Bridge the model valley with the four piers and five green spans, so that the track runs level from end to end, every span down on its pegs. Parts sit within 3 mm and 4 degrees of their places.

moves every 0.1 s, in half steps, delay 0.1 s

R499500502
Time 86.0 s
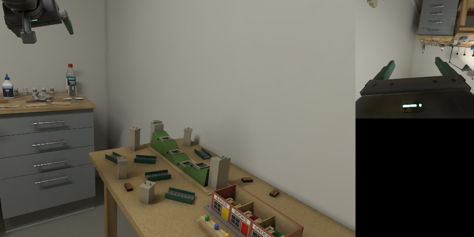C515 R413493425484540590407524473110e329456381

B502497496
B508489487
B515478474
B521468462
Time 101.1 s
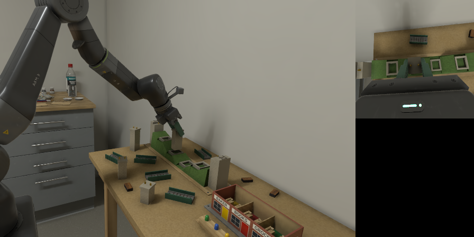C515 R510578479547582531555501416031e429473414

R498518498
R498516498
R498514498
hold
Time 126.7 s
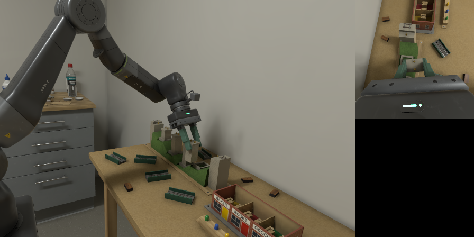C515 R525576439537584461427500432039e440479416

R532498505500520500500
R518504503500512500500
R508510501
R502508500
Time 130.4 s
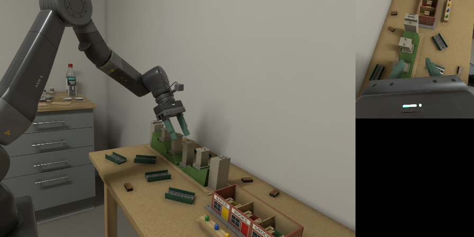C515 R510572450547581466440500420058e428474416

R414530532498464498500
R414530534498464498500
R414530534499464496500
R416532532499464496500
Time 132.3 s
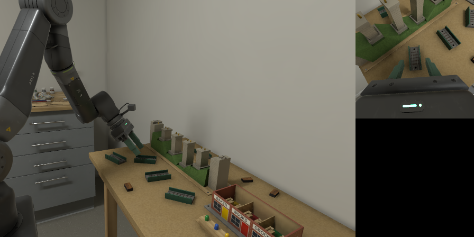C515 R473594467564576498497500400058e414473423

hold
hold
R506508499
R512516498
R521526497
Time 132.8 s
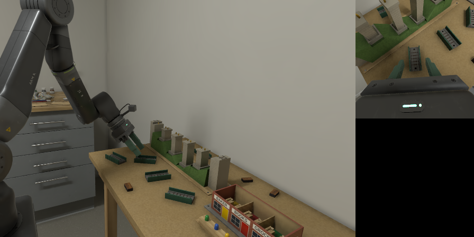C515 R474595467564576498497500400058e414474424

R525532498
R520526499
R512516498502498500460
R507508497502498500460
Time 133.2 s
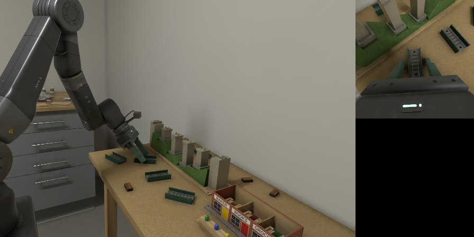C515 R479601467564576498497500400058e419478428

R503502496500500500460
R500500498500500500460
R500498498500500500463
R500498498
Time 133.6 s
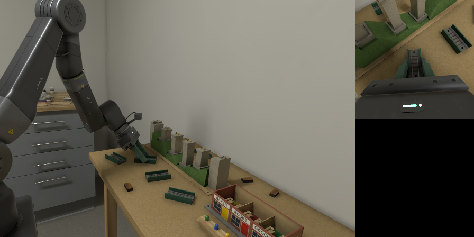C515 R479602467564577499498500400037e421478428

hold
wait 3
R498484498
R501466496
R507440493500504500500
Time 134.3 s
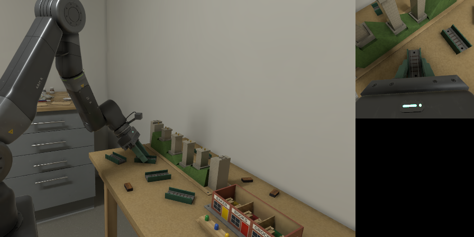C515 R480601467564577499498500400037e420478427

R518420487500510500500
R538416475500518500500
R558422466500528498500
R571436458500534498500
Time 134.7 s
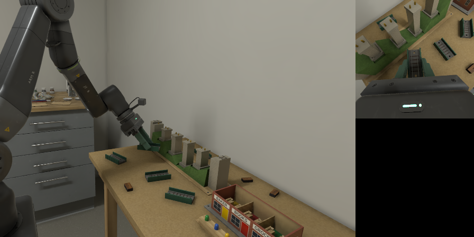C515 R484585464564577494491500400037e416471418

R577450455500536500500
R580460453498536500500
R578466453498536498500
R576468453500538498500
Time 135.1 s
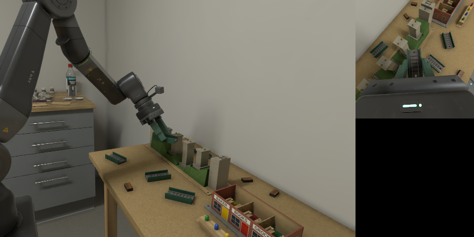C515 R499575456560577480468500405037e421470414

R575468455500538500500
R577468455498536500500
R575470455498536498500
R574476454500536498500
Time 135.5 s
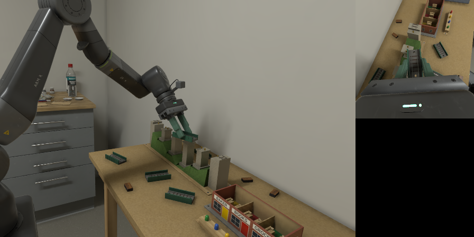C515 R518567445551577461440500420037e431474415

R571482456500534498500
R562494463500530500500
R549508471500524500500
R529522482498514498500
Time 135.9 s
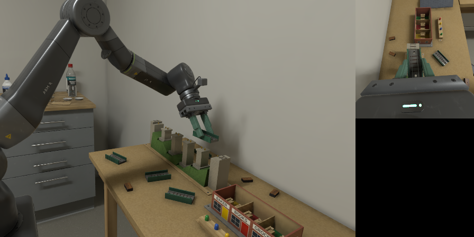C515 R532564437541577451423500437037e443481416

R512528490498506498500
R503518496
R500508500
R498502500
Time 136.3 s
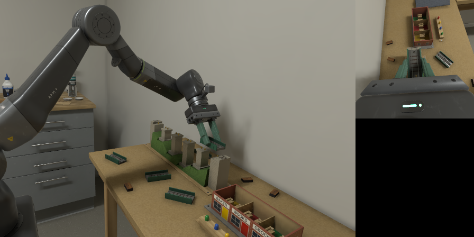C515 R538569433536576446417500444037e448485418

hold
hold
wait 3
R496498499
hold
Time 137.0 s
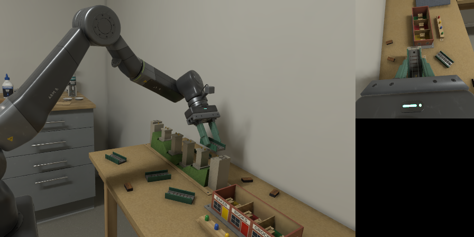C515 R538569433536576446417500444037e448486418

hold
hold
R498508500
R498518500502502500500
R498520500
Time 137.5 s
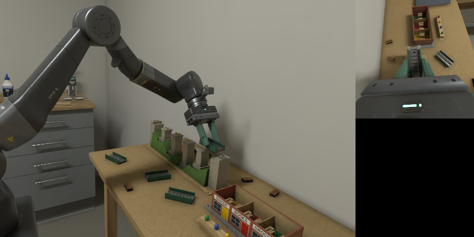C515 R538570433536576446417500444037e448486419

R500518498
R500520498
R498520498
hold
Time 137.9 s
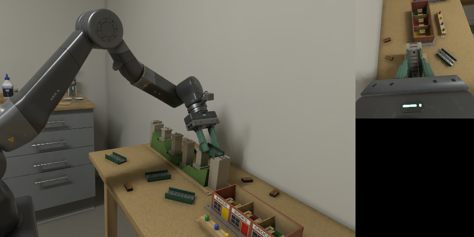C515 R538575434536577447417500445037e450487420

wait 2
R498502498500500500521
R500500498
hold
R498498498
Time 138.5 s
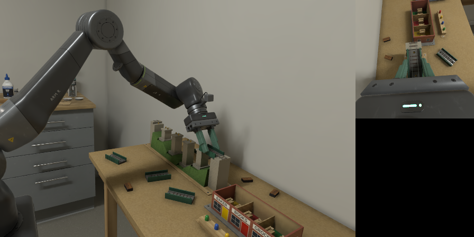C515 R538576434536577447417500445042e450488420

R498486498
R498470500
R494454497500496498500
R487444490500492500500
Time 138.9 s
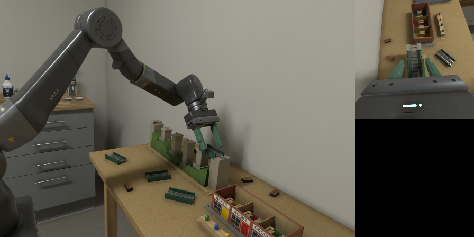C515 R538572433536577447417500445058e449487419

R477456480500486500500
R466480473500480500500
R455508465500474500500
R449530460500468500500
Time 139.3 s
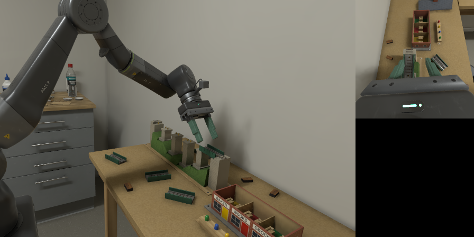C515 R532565429543576452425501434058e442478413

R446546458500466500500
R444554455500466500500
R444558455500466502500
R446558458500466502500
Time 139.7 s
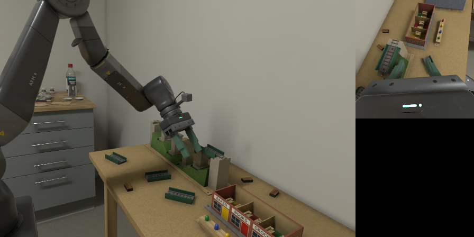C515 R520576420554576464444500417058e433470404

R449558460500468500500
R453554463502470500500
R462544470502476502500
R473536478500484502500
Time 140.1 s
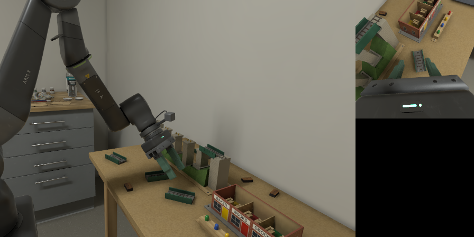C515 R510588411560577478465500406058e432468398

R490528486500490500500
R501520492
R505510497
hold
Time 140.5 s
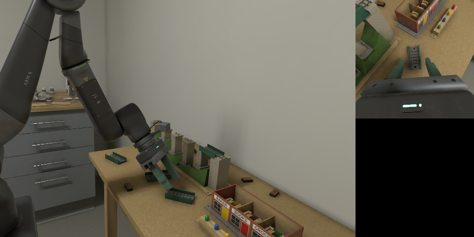C515 R508594409561577481471500404058e437469396

hold
hold
R507506497
R513516496
R519528493
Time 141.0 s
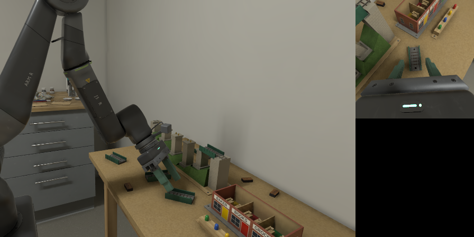C515 R509595409561577482471500404058e438469396

R524532491
R519526493
R511516496500500500460
R504506499500500500460
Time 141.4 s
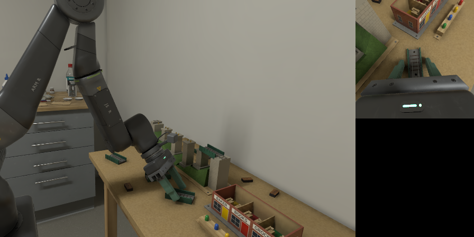C515 R513601407561577481471500404058e446474396

R502502498500498500460
R500500498500498500460
R498500498500500500490
R498500498500502500490
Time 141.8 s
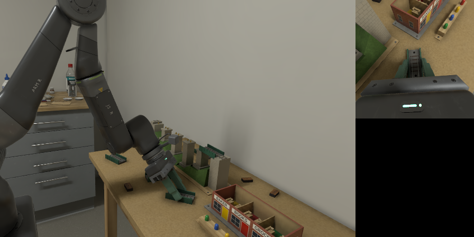C515 R514602407561577482472500404037e447475396

R498500500500500500490
hold
hold
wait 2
R498486500
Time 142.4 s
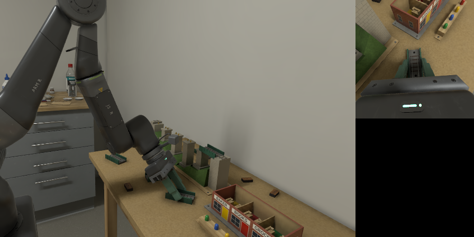C515 R514602407561577482471500404037e447475396

R498466500
R501438506500504498500
R506418517500510498500
R511412536500518500500
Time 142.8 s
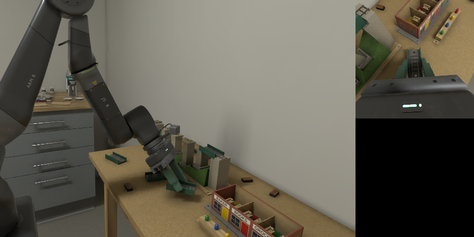C515 R515592408561577481470500405037e441471395

R514418555500526500500
R518428569498532500500
R519438578498536500500
R520448584500538500500
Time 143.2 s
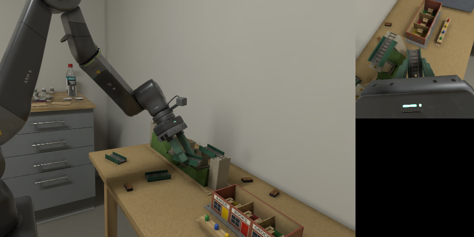C515 R519575421556577469451500413037e431468400

R522454584500538500500
R522460584500538500500
R520466580500538500500
R516480569500532498500
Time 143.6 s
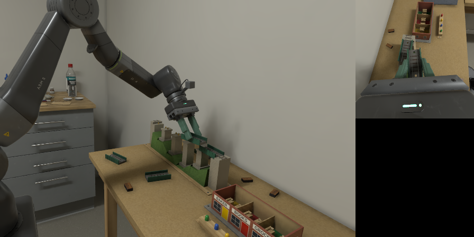C515 R523566440544577454428500431037e435475414

R514496557500526498500
R509514534500518498500
R504528515500508500500
R502522502
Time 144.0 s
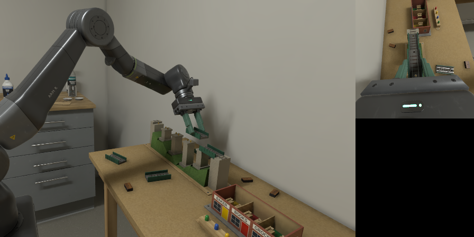C515 R526567451536577447417500445037e442486425

R500508500
hold
hold
hold
R498508498
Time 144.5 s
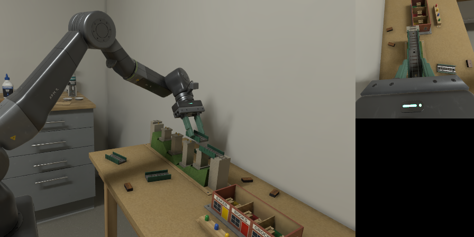C515 R526569451535577447417500445037e443488427

R498516500
R498520498
R499520496
R499520496
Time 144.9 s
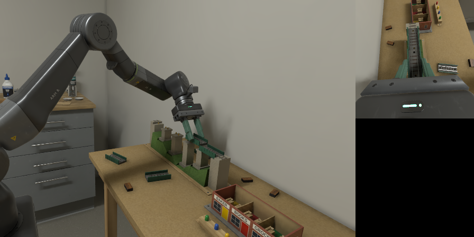C515 R526573451535577447417500445037e443489428

R500518498
R500510500
hold
hold
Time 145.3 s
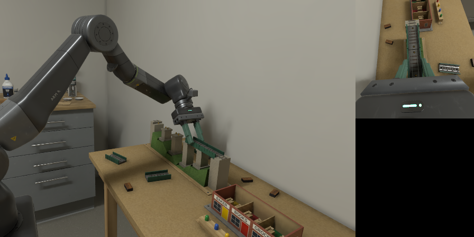C515 R526576451535577447417500445037e444490428

R498502498500500500521
R498500498
hold
R498496498
R498482498
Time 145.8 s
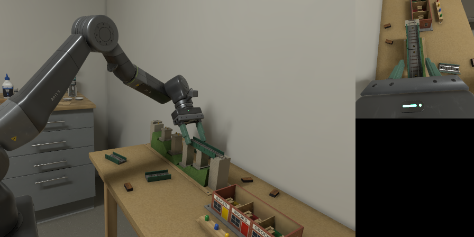C515 R526576451535577447417500445058e444490428

R498466498
R496448497502496500500
R493436495504492501500
R485446490506484503500
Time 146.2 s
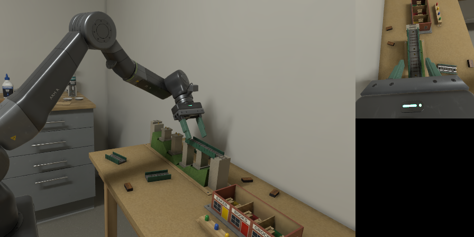C515 R526569451536577447418500443058e442487426

R480468487505474505500
R474490486507468507500
R472508486507466507500
R470522485507464507500
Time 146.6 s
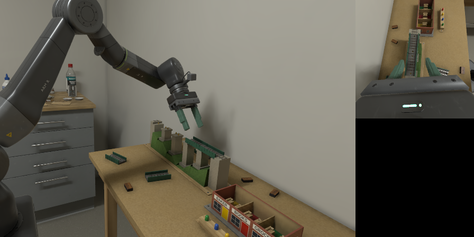C515 R522562449542581458429500430058e435477418

R470528485507464509500
R470528483506464511500
R468530483506464511500
R468530483506464511500
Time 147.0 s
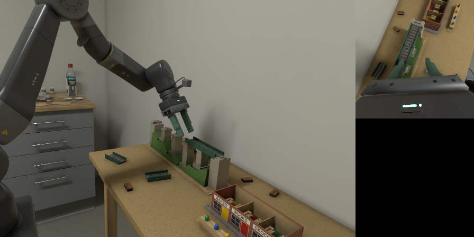C515 R516567446546585472448500415058e429471410

R468528483504464511500
R468528483502464510500
R466530483502466510500
R464530483502466510500
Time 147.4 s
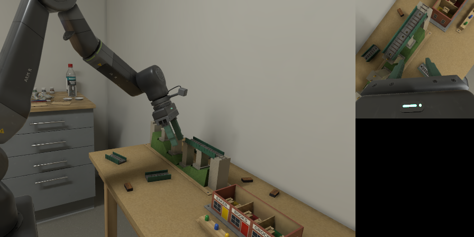C515 R509574443544589490477500403058e425467404

R464528483502464512500
R466530483500464512500
R466530483498464512500
R464530483498464512500
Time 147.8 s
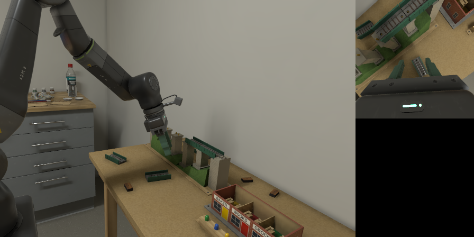C515 R501581439537593502504500400058e423465400

R466532483499464510500
R470532483499468510500
R478532487497474510500
R487532492497482506500
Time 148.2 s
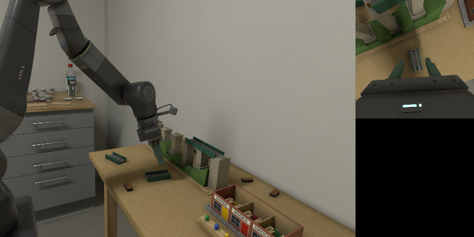C515 R495588436529595509528500404058e424465398

R494530497499490504500
R498518500
R500506500500500500500
R498500498
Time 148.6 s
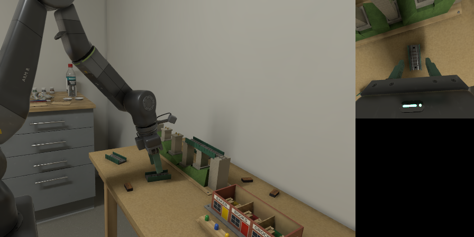C515 R493594435524597511539500408058e427467401

hold
hold
hold
R500506500
R502516500
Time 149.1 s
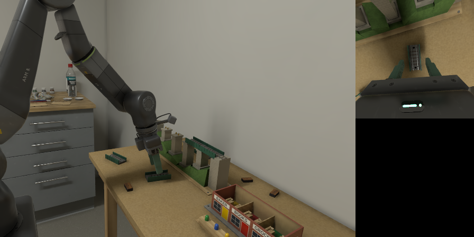C515 R493595435524596510539500408058e427467401

R504526501
R506532501
R506526501
R504516501500500500460
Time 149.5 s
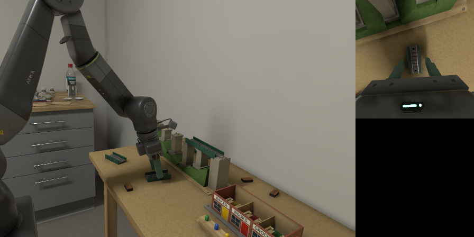C515 R494600435524596510539500408058e431469404

R500508500500500498460
R498502500500500498460
R498500498
R498500498500500500461
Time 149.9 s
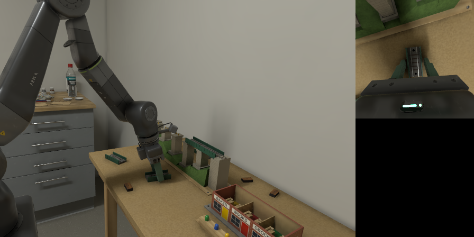C515 R494603436525596510539500408039e433471406

hold
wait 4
R500486498
R500470500500498500500
R501454504500492500500
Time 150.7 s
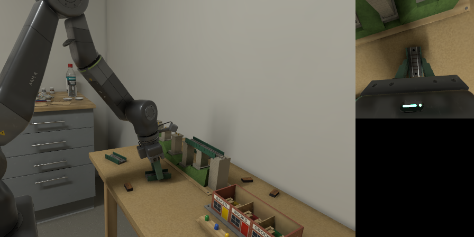C515 R494601435525596510539500408037e432470405

R504446511500486500500
R510448518500476500500
R511454522500468500500
R513460524500464500500
